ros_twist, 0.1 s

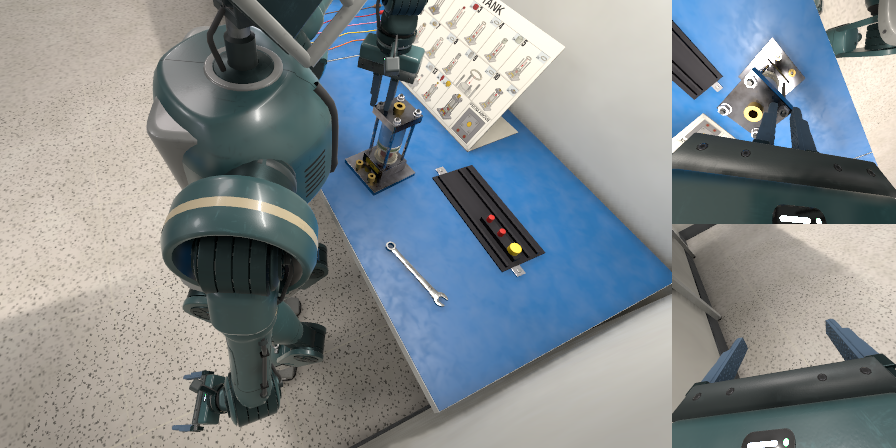R -183 -311 478, -82 -1 -57, -1 100 0, 110. L 258 194 1093, 1 0 -100, -93 36 -1, 19. Base. Camera 134 -428 1568, 6 55 -84, 100 2 9

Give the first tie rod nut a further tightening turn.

right_twist: {linear: {x: 0.000, y: 0.000, z: 0.000}, angular: {x: 0.00, y: 0.00, z: 0.00}}
right_gripper: {position: 0.110}
left_twist: {linear: {x: 0.011, y: -0.017, z: 0.077}, angular: {x: -0.05, y: 0.06, z: -0.29}}
left_gripper: {position: 0.019}
cmd_vel: {linear: {x: 0.000, y: 0.000}, angular: {z: 0.00}}
